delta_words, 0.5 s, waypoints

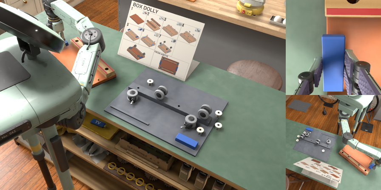R -439 957 1394, -1 100 0, 61 1 -79, 31. Base. Camera 1894, 2 69 72, 100 -2 0

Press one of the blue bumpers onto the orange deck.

R left 2 down 1 cw 1 close 15 B499500500
